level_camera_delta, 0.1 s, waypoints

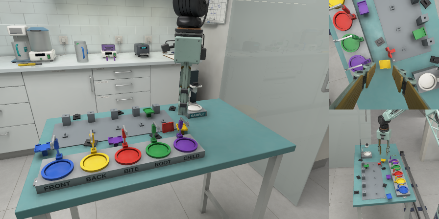R 74 292 694, -1 100 -2, 10 2 100, 57. Base. Camera 411, 1 41 91, 100 -2 0

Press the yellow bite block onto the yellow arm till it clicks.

R502510502502486499500 B500499500
